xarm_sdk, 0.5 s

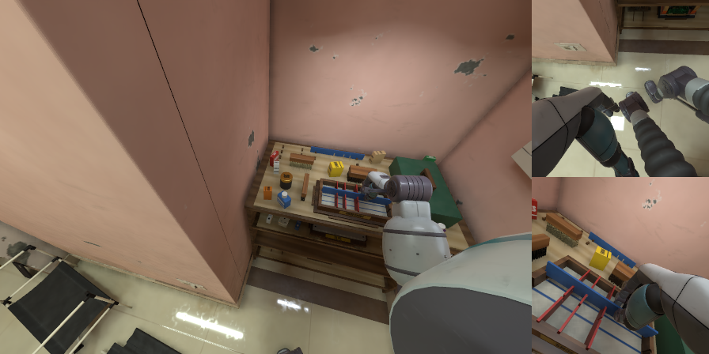R 454 -588 835, 5 -6 -100, 82 -56 8, 0, tips 21 49 153, 33 68 154, 9 68 154. L 74 144 673, -78 -5 -63, -63 -3 78, 119, tips 21 14 152, 30 -130 154, 6 -130 154. Base. Camera 169 -28 1477, 62 -24 -75, -36 -93 0
right.set_servo_cartesian([454.3, -587.6, 834.6, 175.6, 0.9, 55.7])
right.set_gripper_position(0)
right.move_thumb(20.9, 49.4, 152.6)
right.move_index(32.9, 67.9, 154.3)
right.move_middle(9.0, 67.9, 154.2)
left.set_servo_cartesian([73.6, 143.7, 673.4, 129.0, -0.4, -87.0])
left.set_gripper_position(850)
left.move_thumb(21.4, 13.5, 151.9)
left.move_index(29.9, -129.6, 153.6)
left.move_middle(5.8, -130.1, 154.5)
base.move(0.0, 0.0, 0.0)

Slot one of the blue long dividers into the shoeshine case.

right.set_servo_cartesian([454.1, -586.9, 824.3, 175.6, 1.0, 55.7])
right.move_thumb(23.7, 71.7, 143.8)
right.move_index(31.0, 56.9, 150.0)
right.move_middle(8.3, 57.3, 148.5)
left.set_servo_cartesian([73.7, 143.6, 673.4, 129.0, -0.4, -87.0])
base.move(-0.1, 0.1, 0.0)
